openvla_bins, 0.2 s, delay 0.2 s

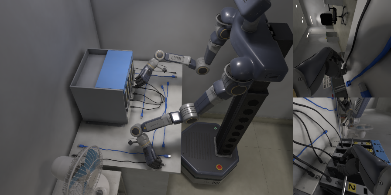R -65 -91 1495, -73 44 53, -5 73 -68, 9, tips 15 30 124, 15 64 125, 7 44 74, -10 40 66, -21 39 60. L 76 378 1271, 74 51 45, 12 -75 65, 9, tips 15 -29 124, 15 -64 125, 6 -43 74, -10 -40 66, -22 -39 59. Base. Camera 1234, -2 -64 -77

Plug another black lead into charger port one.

128 128 128 128 128 128 22 128 128 128 128 128 128 128 128 128 128 128 128 128 128 128 128 128 128 128 128 128 14 128 124 128 128 131 128 128 128 128 128 128 128 128 128 128 128 128 128
